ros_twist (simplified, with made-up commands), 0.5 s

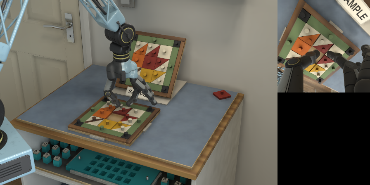R 620 115 74, 1 0 -100, 89 -45 1, 20, tips 0 -24 176, 30 112 166, 0 19 178, -30 112 167. Base. Camera -130 -1101 864, 49 73 -47, 82 -57 -2

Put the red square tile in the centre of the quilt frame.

twist: {linear: {x: 0.136, y: -0.081, z: 0.008}, angular: {x: 0.02, y: -0.01, z: -0.53}}
gripper: {position: 0.019}
thumb: {thumb_x: 0.000, thumb_y: 0.000, thumb_z: 0.000}
index: {index_x: 0.000, index_y: 0.011, index_z: -0.007}
middle: {middle_x: 0.000, middle_y: 0.000, middle_z: 0.000}
ring: {ring_x: 0.000, ring_y: 0.012, ring_z: -0.009}
cmd_vel: {linear: {x: 0.000, y: 0.000}, angular: {z: 0.000}}
